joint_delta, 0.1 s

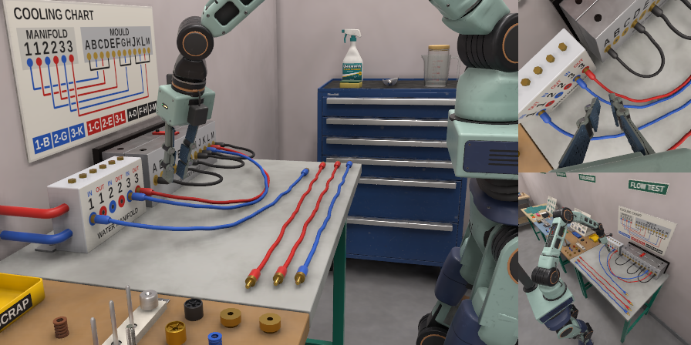R joints -35 48 -20 85 -1 37 53, 643 165 120, 30 -17 -94, -49 -87 0, 23. Torso joints 433. Base. Camera 185 1081 398, 28 -92 -28, -96 -28 -3

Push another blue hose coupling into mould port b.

R500469461577508483549500
